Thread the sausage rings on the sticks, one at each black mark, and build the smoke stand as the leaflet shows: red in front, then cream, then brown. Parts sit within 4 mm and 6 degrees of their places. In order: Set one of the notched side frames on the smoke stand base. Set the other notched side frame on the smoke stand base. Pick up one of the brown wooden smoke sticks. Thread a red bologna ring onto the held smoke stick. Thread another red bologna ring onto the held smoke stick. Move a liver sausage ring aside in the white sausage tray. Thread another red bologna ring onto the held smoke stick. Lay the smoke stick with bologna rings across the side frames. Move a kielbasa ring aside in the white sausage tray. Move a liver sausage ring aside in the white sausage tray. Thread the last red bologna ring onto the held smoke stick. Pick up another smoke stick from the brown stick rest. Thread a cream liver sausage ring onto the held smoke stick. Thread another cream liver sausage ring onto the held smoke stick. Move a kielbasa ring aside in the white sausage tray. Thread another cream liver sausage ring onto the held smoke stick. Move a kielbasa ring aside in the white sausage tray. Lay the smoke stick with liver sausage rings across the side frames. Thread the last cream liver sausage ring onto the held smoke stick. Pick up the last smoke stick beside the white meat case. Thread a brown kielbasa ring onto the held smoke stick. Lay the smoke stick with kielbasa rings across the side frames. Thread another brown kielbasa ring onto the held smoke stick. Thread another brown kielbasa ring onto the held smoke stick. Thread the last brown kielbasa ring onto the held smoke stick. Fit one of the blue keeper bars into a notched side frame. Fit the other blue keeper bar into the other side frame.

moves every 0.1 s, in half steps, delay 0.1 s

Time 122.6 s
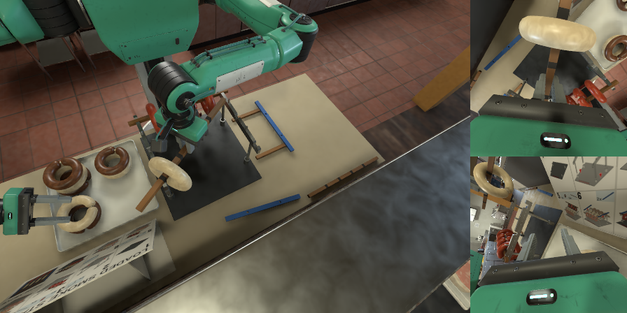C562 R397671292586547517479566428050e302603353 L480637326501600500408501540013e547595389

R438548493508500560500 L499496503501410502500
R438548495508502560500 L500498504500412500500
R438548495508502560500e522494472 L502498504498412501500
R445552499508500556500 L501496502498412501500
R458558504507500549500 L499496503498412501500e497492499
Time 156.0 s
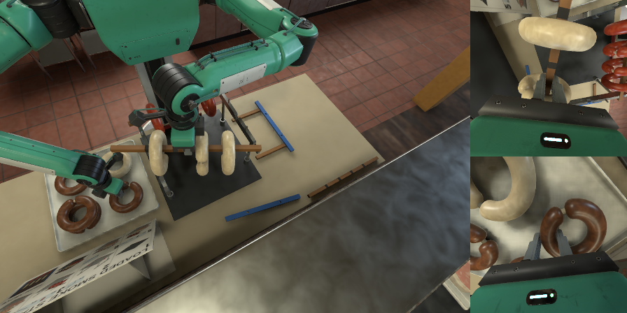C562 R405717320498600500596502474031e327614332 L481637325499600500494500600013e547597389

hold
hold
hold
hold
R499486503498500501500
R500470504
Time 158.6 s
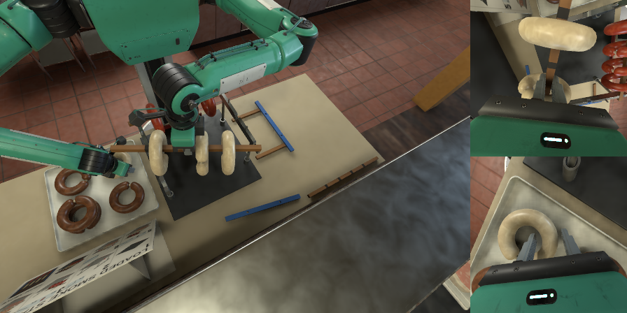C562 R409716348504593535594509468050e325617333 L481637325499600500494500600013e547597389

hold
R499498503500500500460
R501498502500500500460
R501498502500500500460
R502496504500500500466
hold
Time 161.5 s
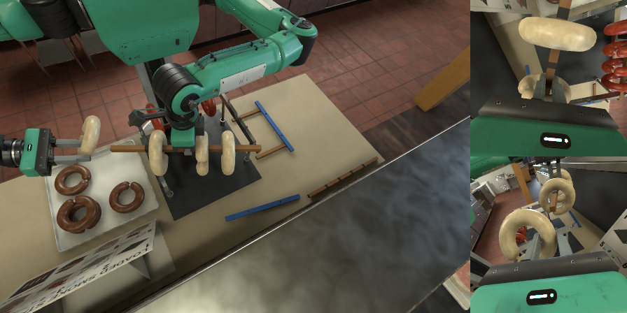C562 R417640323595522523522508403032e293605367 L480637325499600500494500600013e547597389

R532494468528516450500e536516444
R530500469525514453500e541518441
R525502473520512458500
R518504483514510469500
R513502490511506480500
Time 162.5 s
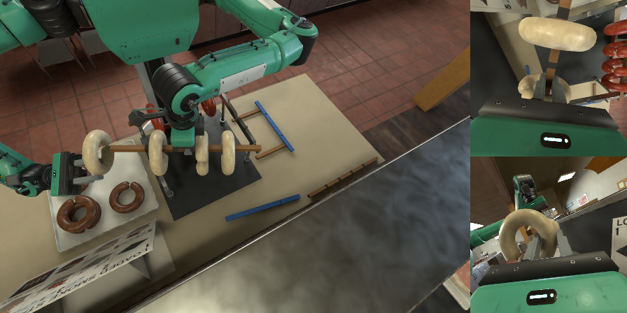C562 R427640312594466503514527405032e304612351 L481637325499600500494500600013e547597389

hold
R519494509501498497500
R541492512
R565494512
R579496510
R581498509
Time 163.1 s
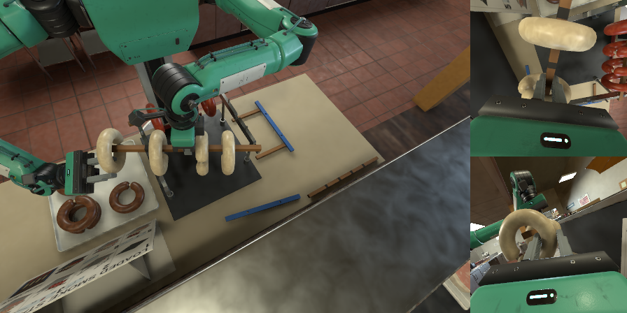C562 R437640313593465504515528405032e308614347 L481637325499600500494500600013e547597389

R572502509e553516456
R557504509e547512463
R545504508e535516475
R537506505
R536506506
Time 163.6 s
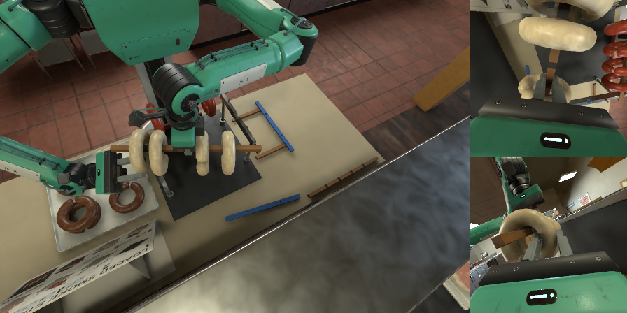C562 R454641315593465504515528405032e320619337 L481637325499600500494500600013e547597389

R534502507
R533498505
R531498506
R531498506
R529496506
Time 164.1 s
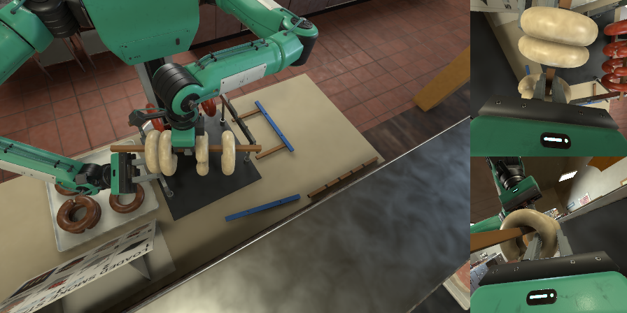C562 R462643315594465504515528405032e327623333 L481637325499600500494500600013e547597389

R527496505
R516498506
hold
R488496503
R477496502
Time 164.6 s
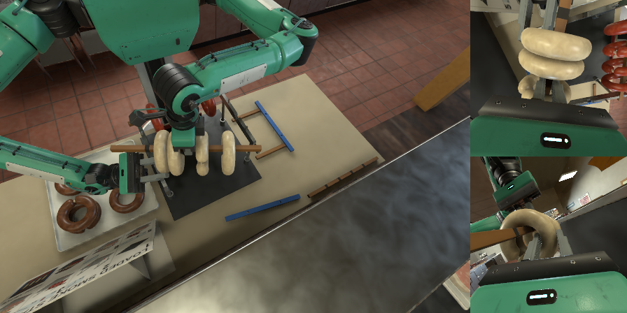C562 R466643316594465504515528405032e330624332 L481637325499600500494500600013e547597389

R468496502
R466496502
R470498503e485488507
R479498503
R490496502
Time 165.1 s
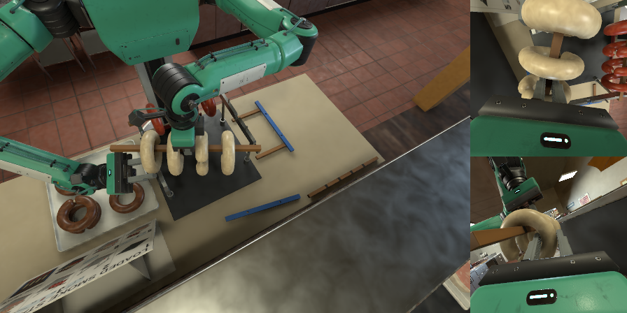C562 R458643315594465504515528405032e325622335 L480637325499600500494500600013e547597389

hold
hold
R502498504500500500522
hold
hold
L500492504500500500500
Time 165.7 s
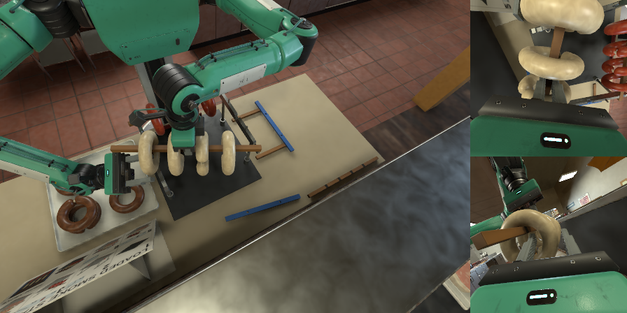C562 R457643315594465504515527405054e324621335 L481637325499600500494500600013e547597389

R497498503
R481502502
R461508502500500500496
R443514500498500505500
R431522494495498513500
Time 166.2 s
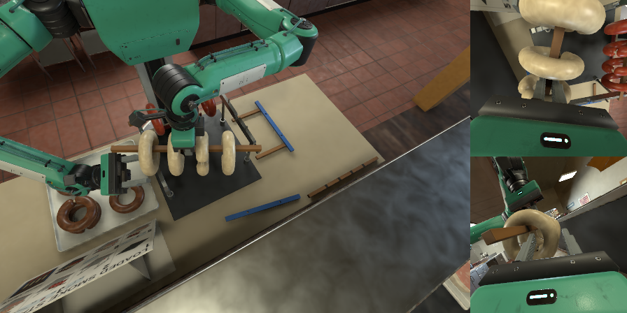C562 R453644315594465504515528405050e321621337 L481637325499600500494500600013e547597389

R430536486492492530500
R428548478488488545500
R426554472483486554500e469448523 L502492514500496500500
R420560469483486558500e477450517 L501494526500492500500
R418560469483488558500e482460515 L501496541500488500500
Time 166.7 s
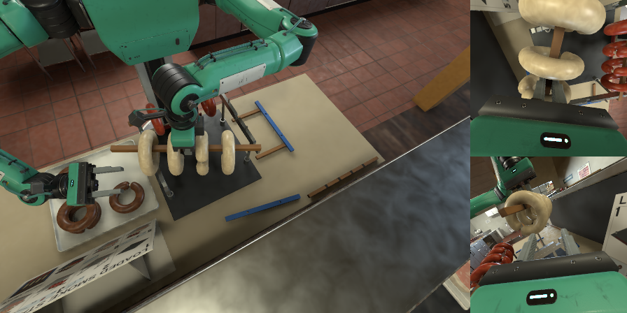C562 R433655309599496514514523404050e309610345 L480637326499600500492500600013e548597390

R415560468483488558500 L501500555500484500500
R415558468484486560500 L500494568500480500500
R413560467482486561500e501484497 L499498580502476499500
R412558466482486561500e504492494 L500502590502472499500
R409558465484486560500e508494490 L500508597502470499500
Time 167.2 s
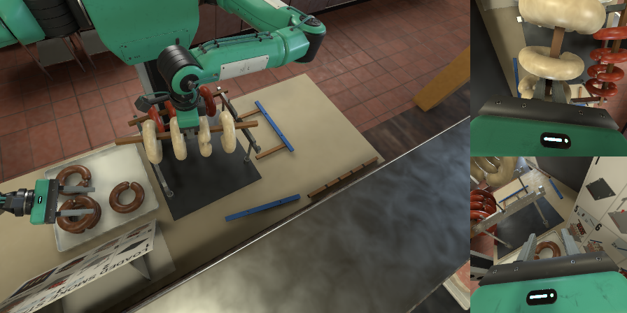C562 R410672299583551521515515402050e305602349 L480638341500600500475500597013e555598395

R409556465484486560500e513494485 L501518588502474499500
R413558467483486558500e518494481 L500532572502478499500
R426562472484488551500e523500474 L499544551502484499500
R445564481489490543500e525506473 L499552531502492499500
R474556492493492527500e523510474 L500556515
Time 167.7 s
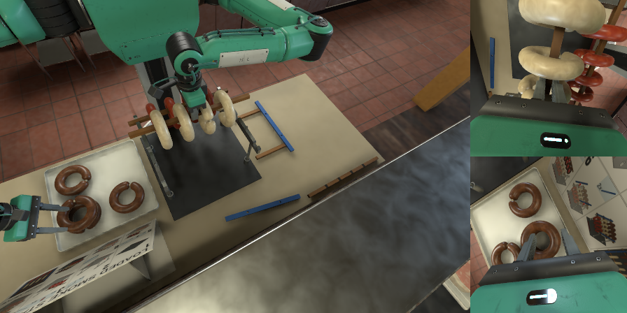C562 R385689289543589517520509402050e307601347 L480647361501600500453500588013e562603401

R496542502497496512500 L502556508
R503520507 L501548506
R502504505 L499540507
L500528504
L499516503
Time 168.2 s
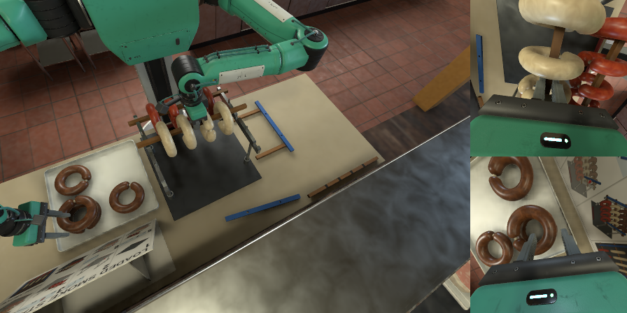C562 R382699288531594515522509403050e311603344 L480663363501600501452500588013e563612403

L501502502
hold
hold
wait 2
L502494504
L501498502500498500500
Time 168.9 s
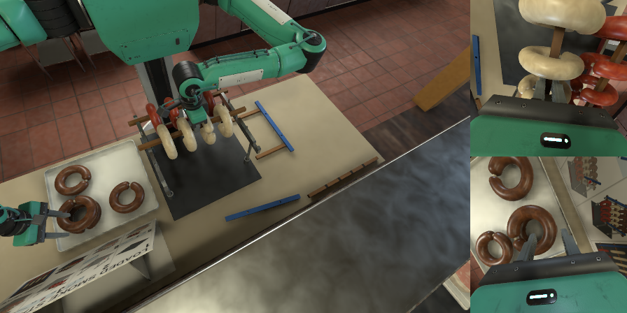C562 R382699288531594516523509403050e311603343 L480666363501600501452500588013e563614403

L500502500
L500504500497500499500
L500504500497500499500
L501502502
L501502502
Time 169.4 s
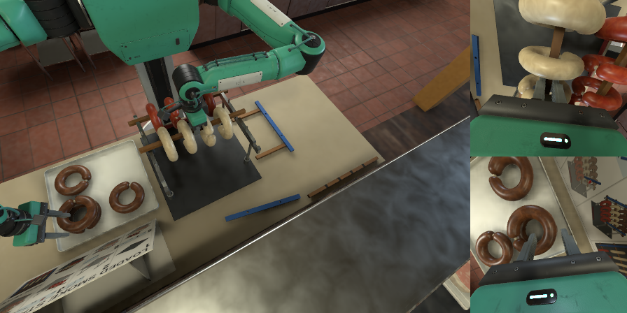C562 R382699288531594516523509403050e311603343 L480669362502600500452501588013e562615403

L501504502
L499504503
L500504504
L502504504
L502504504
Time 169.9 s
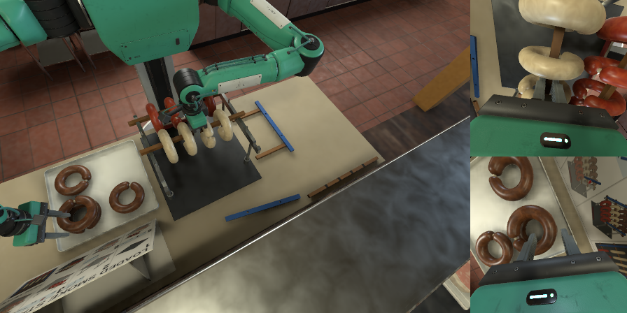C562 R382699288531594516523509403050e311603343 L480672362502600500452501588013e562617403

L502504504
L500502504
L499498503
hold
L502498504
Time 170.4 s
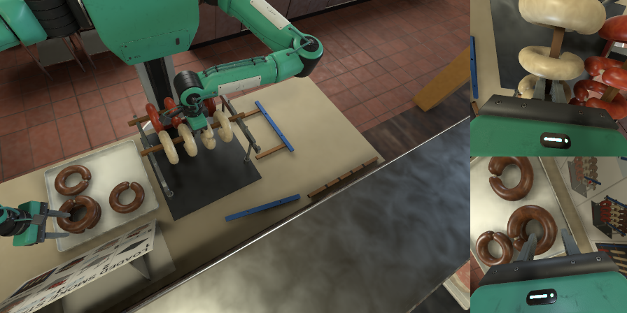C562 R382699288531594515523509403050e311603343 L480674362502600500452501588013e562618403

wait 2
L501492502
hold
R502496504
hold
L500492504500500500513
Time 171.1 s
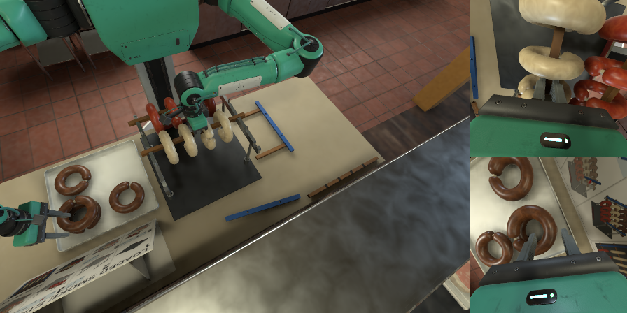C562 R382699288531594516523509403050e311603343 L480674362502600500452500588013e562618403

L500498504
hold
hold
hold
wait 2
L501488502
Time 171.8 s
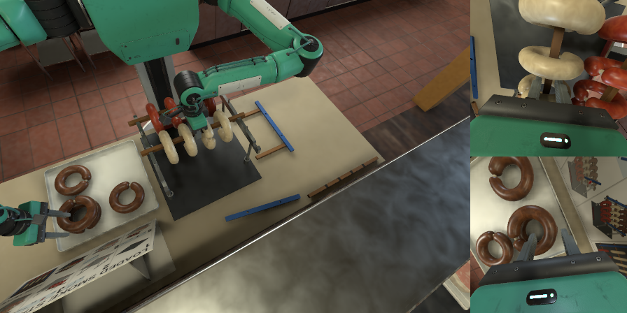C562 R382699288531594515523508403050e311603343 L480674362502600500452500588026e562618403

L501470502
L503450503
L508434503
L535442499497500499500
L570464494
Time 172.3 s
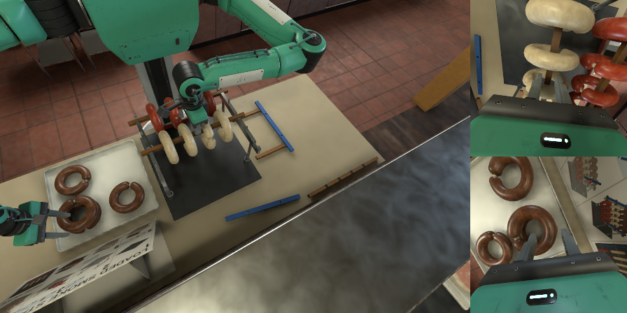C562 R382699288531594516523509403050e311603343 L481664362502600500452500588026e563613403

L602482493497500499500
L618494490495500498500
L625498489e557490582
L625498489497500497500
L625498489495500498500
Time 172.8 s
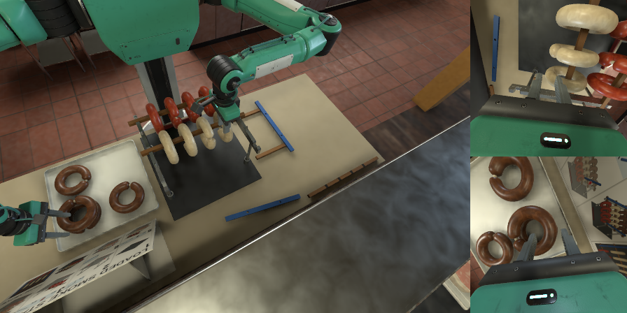C562 R382699288531594516523509403050e311603343 L507659359503600497452504588026e577609421

L627498488495500498500
L627498488497500497500
L627500488496500495500
L627502488494500496500e518496553
Re505500496 L627502488495500498500e515496548
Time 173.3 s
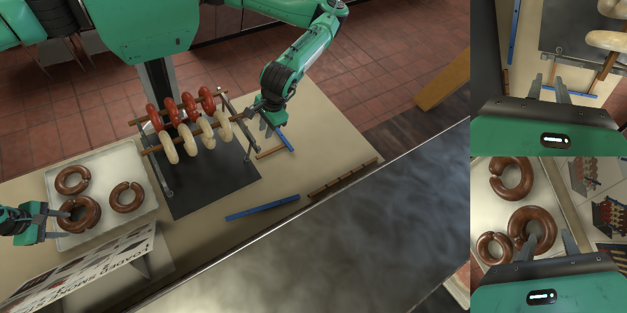C562 R382699288531594515523508403050e311603343 L542659356504600494452508588026e586609440

L627506488495500498500e511498539
L627510488494500496500e507500525
L627512488
L623520490496500495500
L622526488494500496500
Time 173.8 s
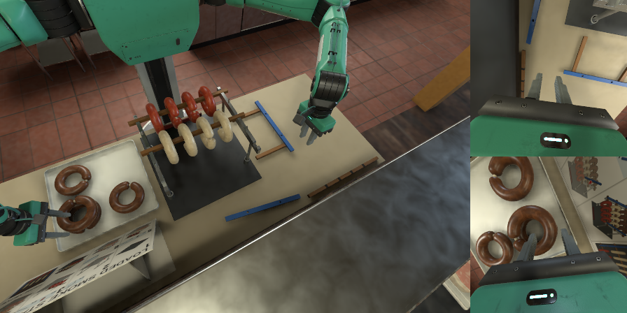C562 R382699288531594516522509403050e311604344 L577662353506599490453512587026e589608450

L620536489
L616548489497500497500
L607560488494500496500e493522479
L596574489e489526467
L584590490497500497500e484536461
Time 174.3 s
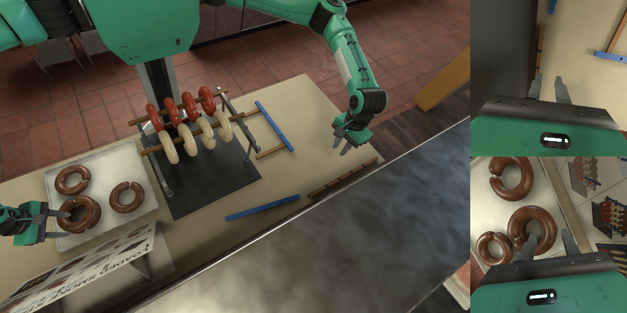C562 R382699288531594515523508403050e311603344 L609673350507599486453516587026e589613449

L573600491497500497500e479546455
L567602492497498497500e474550448
L555594490497498497500e469548442
L540584491
L524568489
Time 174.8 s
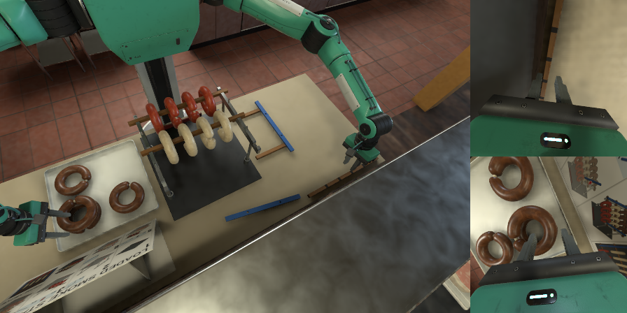C562 R382699288531594515523509403050e311603343 L629699348508598484453518586026e583624438

L509552491
L502530495499500498500
hold
hold
hold
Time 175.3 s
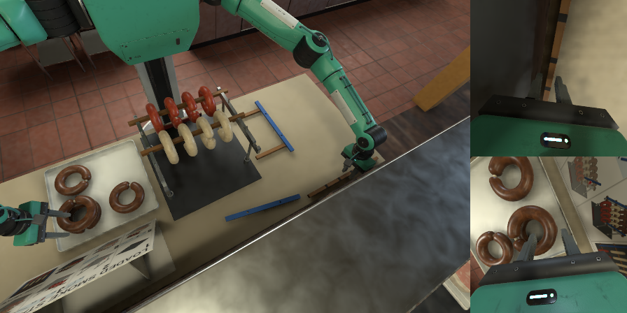C562 R382699288531594515523509403050e311603343 L633711346509598483453519586026e578631429

hold
hold
hold
L496498500
hold
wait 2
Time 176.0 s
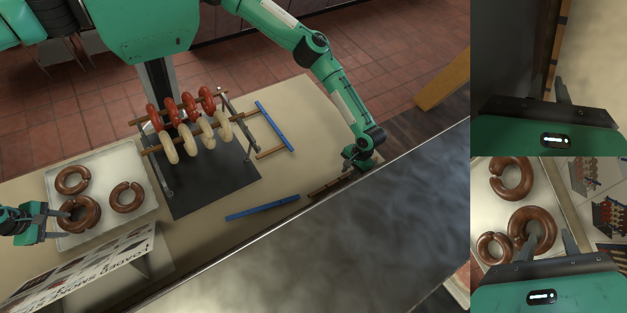C562 R382699288531594515523509403050e311603343 L633711345509598483453519586026e577631429

L498512505
L500526509
L501532506
L501528502
L500516500
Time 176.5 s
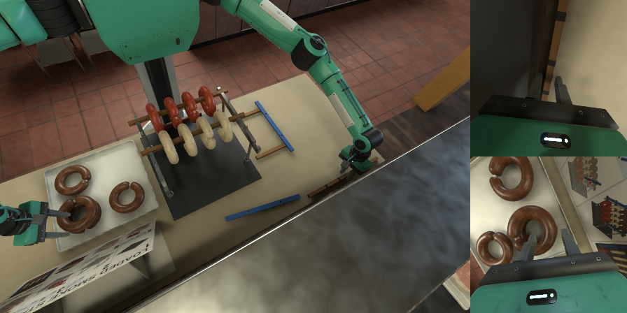C562 R382699288531594515523508403050e311603343 L633716346509598483453519586026e576633427

L499502503
L499504503500500500474
hold
R501498502
hold
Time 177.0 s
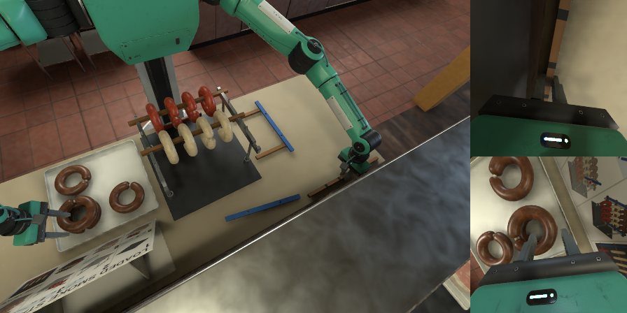C562 R382699288531594515523508403050e311603343 L633718346509598484453518586013e574635425

hold
hold
L497480503
L495456502
L481428502498500501500
L456414500499502503500e535454548
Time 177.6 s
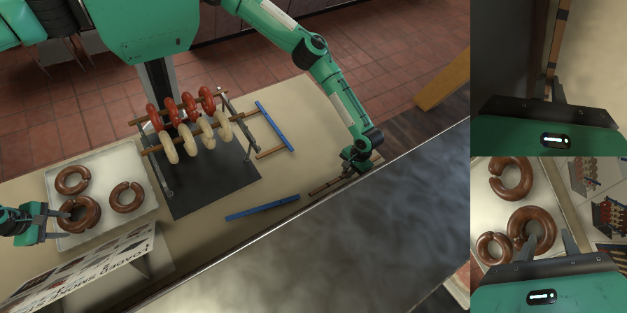C562 R382699288531594516523509403050e311603343 L632712345509598483453519586013e577632428

L422424498499506503500e533458549
L392446494498508505500e523472546
L375466491498508505500e514486531
L372476490498510505500e507492516
L371480491498510505500e503496507
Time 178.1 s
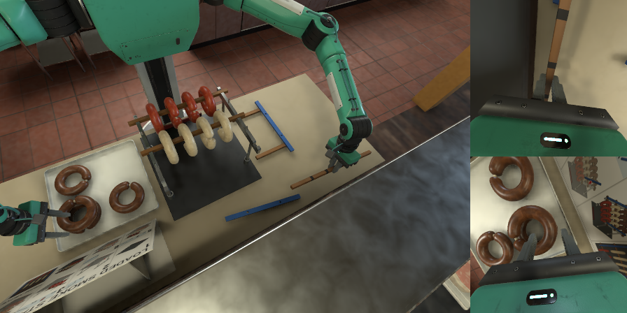C562 R382699288531594515523509403050e311603344 L607697343506598481458520588013e585623443

L371478491498510505500e500498500
L372476490498510505500e498498490
L372474490498510505500e495496480
L375470491500510504500
L379462490502510504500
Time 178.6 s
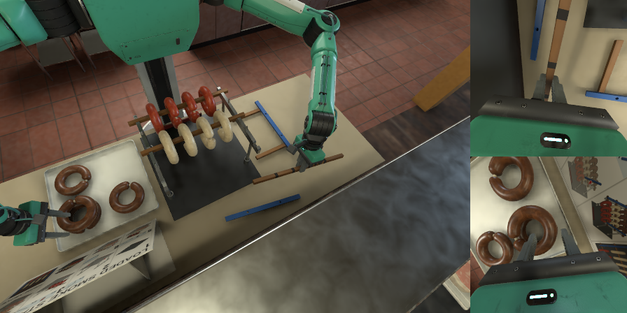C562 R382699288531594516523509403050e311603343 L573691340501598479465520592013e586622443

L380454489503510503500
L382450488503510503500
L384448487504510500500e477484440
L389444487506510499500e475474437
L391440488506510499500
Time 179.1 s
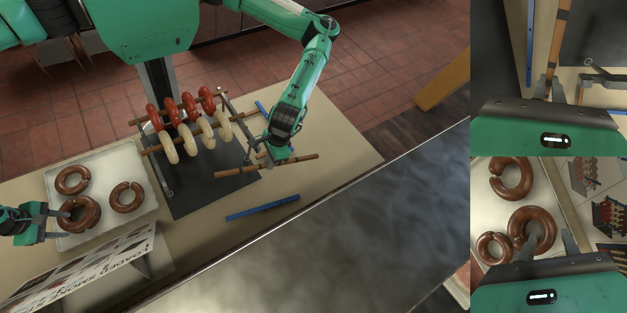C562 R382699288531594515523508403050e311603343 L541678336498598482473517595013e582619432

L393438487506510499500
L395432487506510499500
L396432488508510498500
L399430487508510498500e445464424
L401428486508510498500e439460425
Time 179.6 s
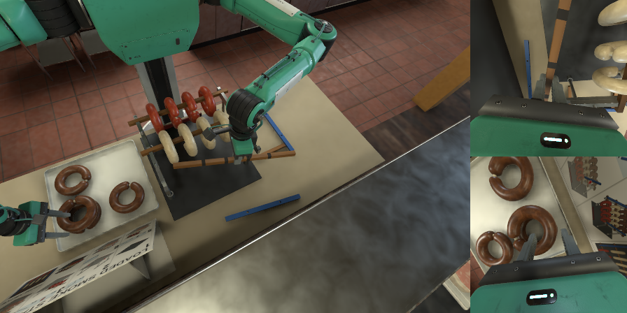C562 R382699288531594516523509403050e311603343 L512661331498599489483510598013e572612413

L401424486508510498500e434458427
Re506498493 L404424487508510498500e429456431
L413430487507508497500
L427438489507508497500
L447452494
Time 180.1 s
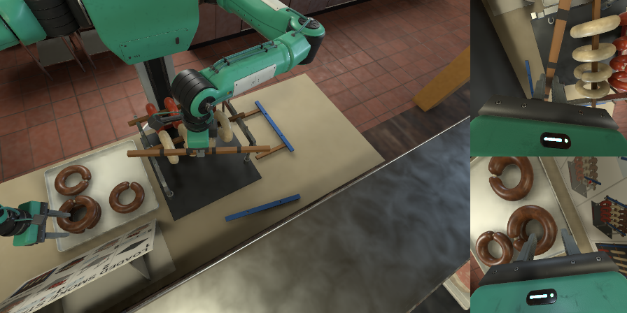C562 R382699288531594516523509403050e311603343 L486641327500600497492503600013e554599394

L465468496502504499500
L485484500
hold
L502498504
hold
